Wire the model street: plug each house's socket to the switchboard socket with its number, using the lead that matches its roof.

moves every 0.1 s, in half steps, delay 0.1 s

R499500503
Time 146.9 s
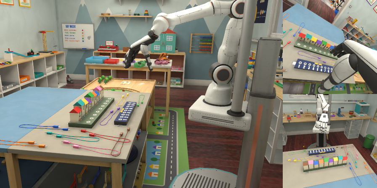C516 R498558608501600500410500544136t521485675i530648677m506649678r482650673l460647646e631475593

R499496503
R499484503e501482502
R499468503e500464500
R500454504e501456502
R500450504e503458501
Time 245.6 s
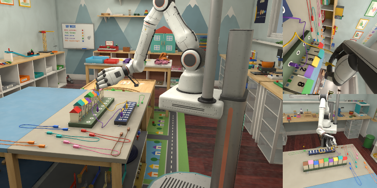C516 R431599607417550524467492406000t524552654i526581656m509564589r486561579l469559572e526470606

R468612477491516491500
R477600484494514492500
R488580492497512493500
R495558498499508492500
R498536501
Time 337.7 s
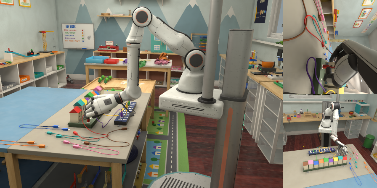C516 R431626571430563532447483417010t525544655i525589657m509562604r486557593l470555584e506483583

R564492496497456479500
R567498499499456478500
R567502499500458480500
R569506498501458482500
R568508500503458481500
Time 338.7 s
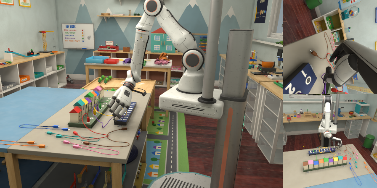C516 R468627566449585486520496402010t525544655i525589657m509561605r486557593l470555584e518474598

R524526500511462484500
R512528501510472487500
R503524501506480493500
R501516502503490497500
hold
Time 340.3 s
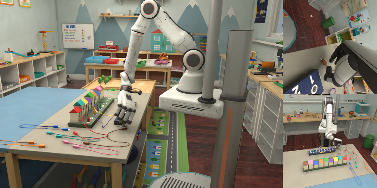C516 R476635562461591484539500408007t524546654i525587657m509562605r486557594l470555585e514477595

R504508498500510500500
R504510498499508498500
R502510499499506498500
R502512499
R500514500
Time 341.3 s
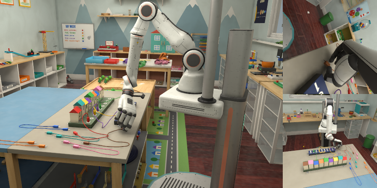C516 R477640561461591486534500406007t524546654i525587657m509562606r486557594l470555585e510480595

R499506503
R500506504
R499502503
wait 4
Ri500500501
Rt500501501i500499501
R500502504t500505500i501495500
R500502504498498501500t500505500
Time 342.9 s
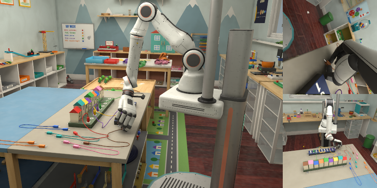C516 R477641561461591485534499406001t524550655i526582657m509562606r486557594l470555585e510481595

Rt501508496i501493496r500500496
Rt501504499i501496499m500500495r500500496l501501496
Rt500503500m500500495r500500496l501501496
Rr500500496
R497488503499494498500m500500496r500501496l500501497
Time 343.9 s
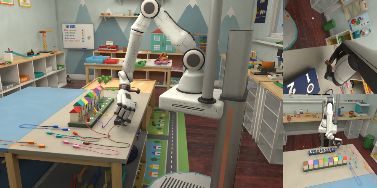C516 R473629561464590478553500415000t524552654i526581656m509562591r486558581l470558574e515475593

R447462493501448497500t501509496i502490495m500502498l500501499
R445472489501444497500t501510496r500502499l500501499
R447482484499444498500i502490495r500502499
R448490482500444500500
R451498478500444500500
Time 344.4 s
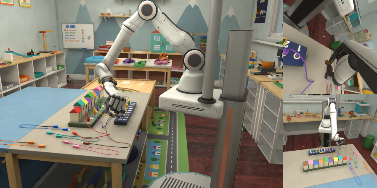C516 R461620558480591463588500452000t524552654i526581656m509564589r486561580l469559572e507482586

R455502476500444500500
R460508474502444499500
R464514472502444499500
R467518471500446500500
R470522472500444500500
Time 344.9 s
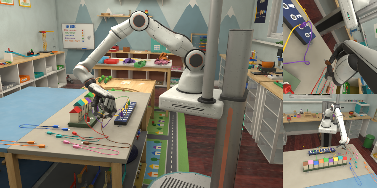C516 R451621551502591458600499502000t524552654i526581656m509564589r486561580l469559572e496498575

R475524474501444502500
R480528474501444502500
R482530475500444500500
R485532476500444500500
R487530482501450502500
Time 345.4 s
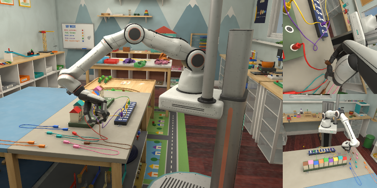C516 R446628544523591464586499552000t524552654i526581656m509564589r486561580l469559572e491513562

R492526486501456502500
R496522491501466502500
R498516495500478500500
R499508498500488500500t502507497i502492496
Rt501504499i501495498r500501499
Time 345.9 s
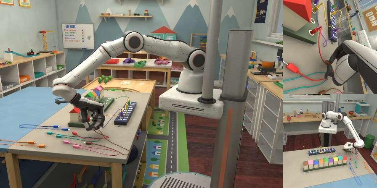C516 R446633542533591473565499576000t524552654i526581656m509564589r486561580l469559572e491518555

Rt501503499
hold
R499502503
R497512497499482503500
R493524490499460503500
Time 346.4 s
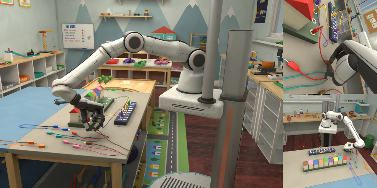C516 R445634541533591475560500580000t525551654i526581657m509564589r486562579l469559572e491518554

R494528487500458500500t501505498
R498528495500468500500t501507497i501494497
R500520500500484500500t501508497i501493496
R501510502500494500500t501509496i502491496
Rt500507497i501493497
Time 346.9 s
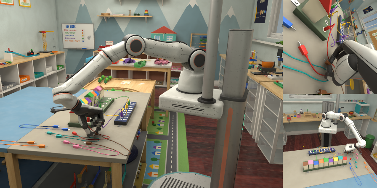C516 R445639540539591483540500592000t525552654i526581656m509564589r486562579l469559572e492522549

Rt500504498i500495498
Ri500495498
Rt501505498
R499502503
R499506503
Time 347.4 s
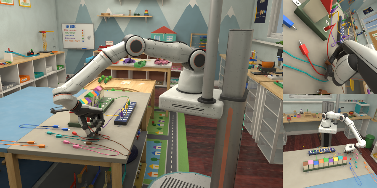C516 R445639540539591483539500592000t524551654i526581657m509564589r486562579l469559572e492521549

R501508502
R501508502
R499506503
R499506503
R499506503
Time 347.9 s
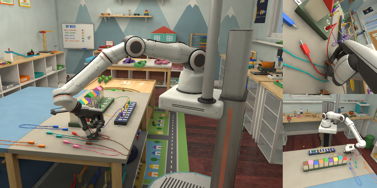C516 R445641540539591484540500592000t524551654i526581657m509564589r486562579l469559572e492523549

R499500503t501507498i501493497
Rt501507497
R501502502
hold
hold
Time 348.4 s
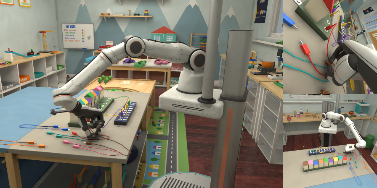C516 R445641540539591484540500592000t524552654i526581657m509564589r486562579l469559572e492522549

hold
Rt501505498i501495497m500499501r500499501l500500501
R499502503500498500500t500500499i500501498m500498507r500499502l501499502
Rt500493500i499507499m500501510r500497508l501498506
R501498502498500501500t500491501i499509500m500499513r500497512l501497507
R500488500498502501500t500491501i499509501
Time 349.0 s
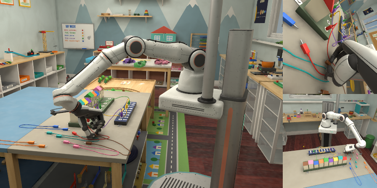C516 R445641540539591484539500592007t524546654i525587656m509563599r486558587l469557578e492522549

R499478498t500496501i499504501r500499507
R500476491t500499500i500501500m499500503l500500502
R500476485499500498500l500500502
R499482483l500500502
R499490487l501500502
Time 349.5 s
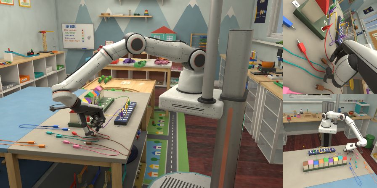C516 R445634536538591483540501592013t524542655i525591656m508562605r486557594l469556582e493519548

Rl501500502
Rl501500502
Rl500499502
hold
R499498503501500502500t500503500i500497500
R496482502509504509500t500502499i500498499l501500500
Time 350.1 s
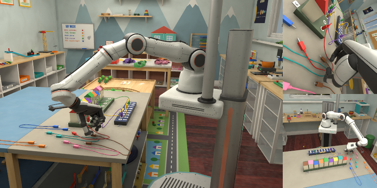C516 R445634536539591483540500592013t524542655i525591656m508562605r486557594l469555585e493519548

R490468502518508516500t501505498i501495498m500500497r500500497l501501497
R469468505525514526500t500500499i500499500m501500500r499500500l501500500
R449480508529518535500t500503499i500496499m500500498r500500498l500500498
R434490510529522540500t499499501i499500501m500500502r500500502l500500502
R431500511527524541500t500502500i500497499m500500501r500501500l500501500
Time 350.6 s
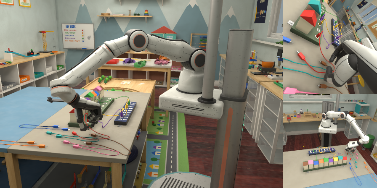C516 R435628537515599499551493586007t525546653i525587656m509562604r486557592l470555583e495517544

R429508512525524541500t500499501i500501501m500500502r500500502l500500501
R432512510524522544500
R447520508521520541500
R462528508517518534500
R478532505514512522500
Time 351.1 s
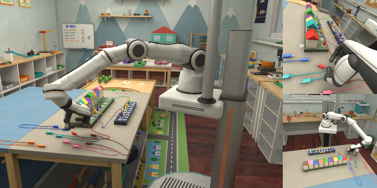C516 R416630541481596522570498571008t524546654i525588657m509562605r486557594l469556584e494530541

R492530501509506516500
R501518502
R502506504501500502500
hold
hold
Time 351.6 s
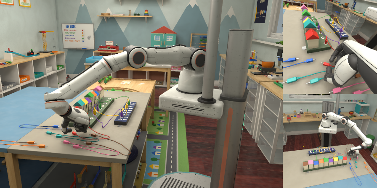C516 R414635541473592529573500568008t524546654i525588657m509562605r486557594l469556584e494535540

hold
hold
R502502504
R503502503
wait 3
R502502514500496500500t500501500i500499500
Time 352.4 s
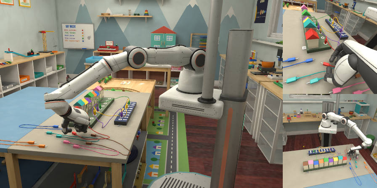C516 R414635541474592529573500568008t524546654i525588657m509562605r486557594l469556584e494534540

R503506523500494500500
R503508523498490501500
R503512516498490501500
R502516510500494500500
R501522506
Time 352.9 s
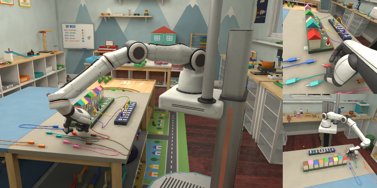C516 R415637545471592526568501573007t524547654i525587657m509562605r486557594l469556584e494528541

R499524503500498500500
R501520502
R503514501
R501510502
hold
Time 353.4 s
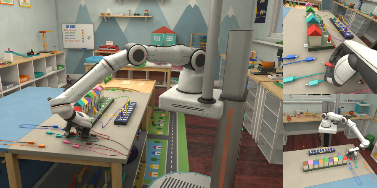C516 R415642545471592526568500574007t524547654i525587657m509562605r486557594l469556584e494531540

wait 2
Rt500504500i500495500
R502504504500498500500
hold
R501502502t500503500i501495500
R499502503
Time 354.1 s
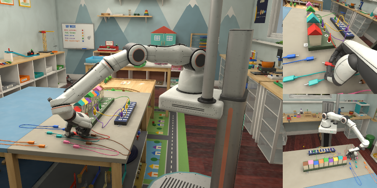C516 R415642545470592526567500574001t525550654i525583656m509562605r486557594l469556584e494531540

Rt499498500i500499500
Rt500503498i500496498m500500498r500500498l501500499
Rt500508497i501492496m500500495r500500496l501501496
Rt501512495i502489494r500500496
Rt501511496i502490495m500500495r500500496l501501496
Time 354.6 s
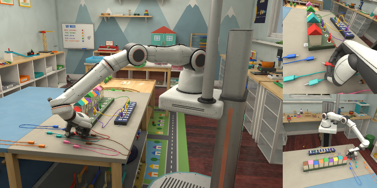C516 R415642545470592526567500574000t525551654i526580656m509562602r486557591l470556582e494531540

R502498504t501508497i502492496m500500496r500500496l501501497
R502474504498498501500t500504499i501496498m500500496r500500496l501501497
R500442504m500500496r500501496l500501497
R499408503497500503500t500505498i500495498m500500496r500501496l500500497
R501388502496500506500t501506497i501493497m500500496r500501496l500501497
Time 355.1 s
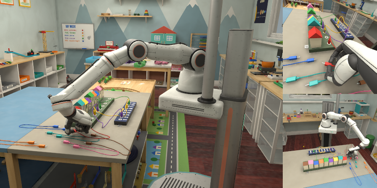C516 R415634545469592525566502575000t524551654i526580656m509562595r486557585l470558577e496520541

R501376502494500507500t501507497i501492496m500500496r499501496l500501497
R502376504494502505500t501508497i502491496m500501496r499501497l500501497
R500376504491504504500t501510496i502490495r499502498l500501498
R500378504486506502500t501511496m500502498r500502498
R500378504484504503500
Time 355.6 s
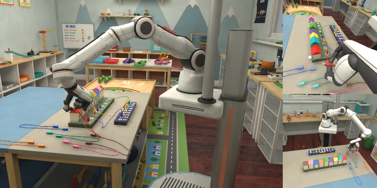C516 R415601544464591518566512574000t525551654i526580657m509563590r486559581l469559573e505494547

R500376504482504504500r500502499
R500376504480504504500i502489494
R500378504480502504500
R499382507478500505500
R498380505476500506500
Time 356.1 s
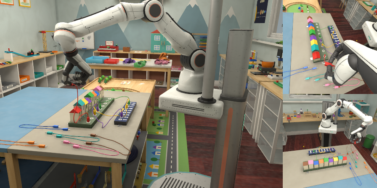C516 R415567544460592502567528569000t524552654i526580657m509564589r486561580l469559572e516477556

R500380504477500508500
R504380505477498508500t501509496i501490495
R521386504476494504500t502510495i502489494
R541406508475492498500t501509496i502490495
R563456524476494486500t501510495i502489494
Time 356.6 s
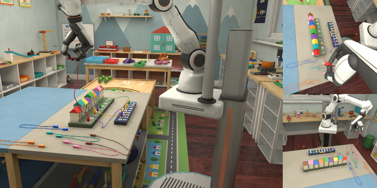C516 R419533543456587478563547562000t525551654i526580657m509564589r486561580l469559572e528465565

R578508546480498474500
R574550568482504469500
R560568581484510468500
R553578590483514466500
R550580594481516467500
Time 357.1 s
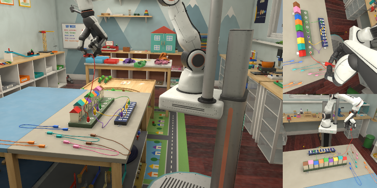C516 R437541557474590465575542552000t524551654i526580657m509564589r486561580l469559572e533461575

R550582594479518468500
R550580594477520469500
R550578594476522471500
R551580591474524472500
R551584585473526473500t501509496i502490495
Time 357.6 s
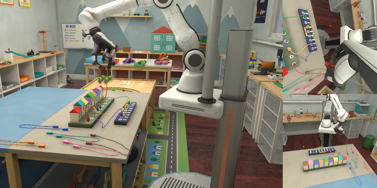C516 R452561580489585448592528528000t524551654i526580657m509564589r486561580l469559572e526466588

R548594579473526473500t501508497i502492496
R545602563471524474500t501507497
R544612550471522474500t501508497
R540616541472520475500t501509496i501490495
R540620535474520476500t501510495i501489494
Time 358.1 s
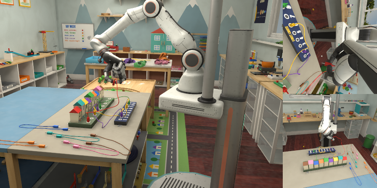C516 R465587596495569428600508500000t524551654i527580657m509564589r486561580l469559572e512482607

R538618531482516479500
R535616530489512481500
R526606524493510484500
R516588517497506488500
R507566510499502494500
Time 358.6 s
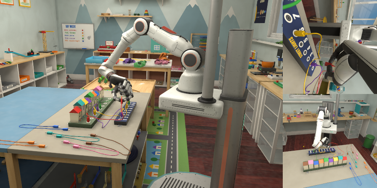C516 R474616602497558419599488488000t524551654i526580657m509564589r486561580l469559572e503506621

R501544506501500497500
R499522503
R499508503
Rt501509496i502490495
Rt501506498i501494497r499501499
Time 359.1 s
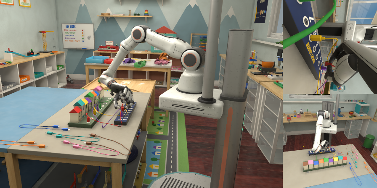C516 R475624602498558419598486488000t524551654i526580657m509564589r486561580l469559572e501511622

Rt501505499i501495498
hold
R496502502
Ri501494497
R496502502
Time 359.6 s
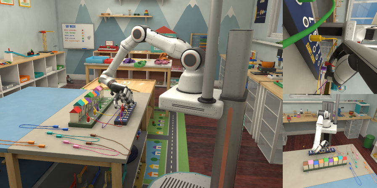C516 R475624602498558419598486488000t525551655i526580657m509564589r485562579l469560572e501511622

hold
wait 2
R496502502
R495506498497500499500
R492508497
R493512499497500499500
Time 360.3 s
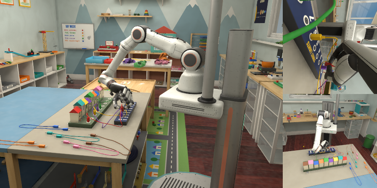C516 R474624601498557418598486488000t525551655i526580657m509564589r485562579l469560572e500512621

R496512500498502501500
R501512502498502501500
R503506507
R504504509
R503504507
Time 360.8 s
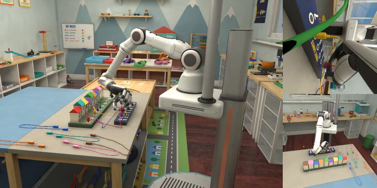C516 R474626601497556417598486487000t525551655i526580657m509564589r485562579l469560572e500514622

R500506504
R498508505
R497506508
R498504510
R500504511
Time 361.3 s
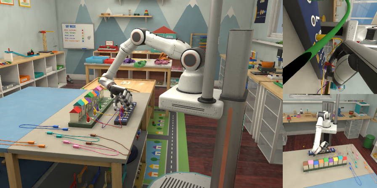C516 R474627603497556418598486487000t525551655i526580657m509564589r485562579l469560572e500515623

R500506511
R500506511t500506497
R499506507t501507497i502492497
R499508503t501508496i502491496
Rt502509496i502490495
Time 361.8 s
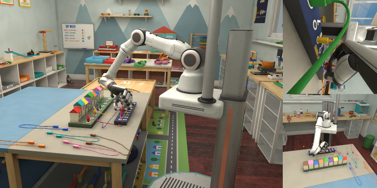C516 R474628604497557418598486487000t524551655i526580657m509564589r485562579l469560572e500516624

Rt501511495i501489494
Rt502511495i502488494
hold
Rt502508497i502492496
Rt501507498i501493497
Rt501508497i501492496
